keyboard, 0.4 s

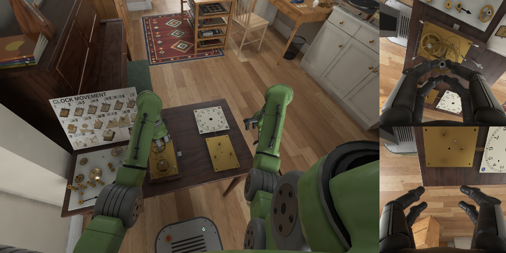R 303 654 403, 0 100 0, -22 0 98, 69, tips 18 -43 147, 18 42 147, -18 42 147, -18 -42 146. L -134 660 371, 1 100 -1, -54 1 84, 6, tips 18 10 147, 18 -12 147, -18 -4 146, -18 6 146. Base. Camera 862, 0 82 57, 100 0 0

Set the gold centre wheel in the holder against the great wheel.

L> d1 f6 x6
